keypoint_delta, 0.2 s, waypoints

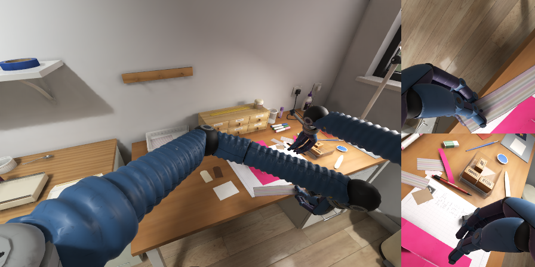R 463 557 651, -40 91 10, 89 36 27, 20, tips 15 24 144, 23 59 143, 6 59 142, -10 60 137. L 395 598 426, -19 42 89, -9 -91 42, 2, tips 15 -29 144, 23 -45 142, 6 -47 142, -10 -43 138. Camera 676, -1 57 82, 100 2 0

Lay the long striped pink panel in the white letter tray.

R500500500496499499504502502t500499499i500500500m500500500r500500500 L479489497535505502532497506t500499500i499501500m500500500r500501500
